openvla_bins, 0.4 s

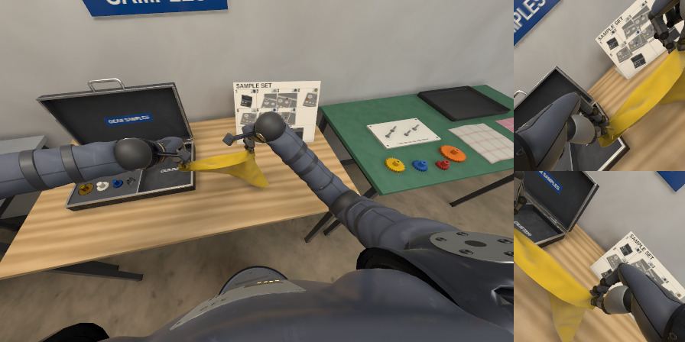R -25 -83 632, -2 53 85, -36 -79 49, 0, tips 16 39 126, 26 49 125, 9 51 126, -10 43 56, -22 42 51. L -253 -36 599, 1 47 88, -3 88 -47, 0, tips 13 -40 125, 25 -47 125, 6 -52 125, -10 -43 56, -22 -42 51. Base. Head -13 54. Camera 682, 0 -58 -81

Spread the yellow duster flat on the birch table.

151 59 102 140 120 124 0 128 128 128 128 128 128 128 128 128 128 128 128 128 128 128 148 57 104 134 154 163 0 128 128 128 128 128 128 128 128 128 128 128 128 128 128 128 128 128 128 128 128
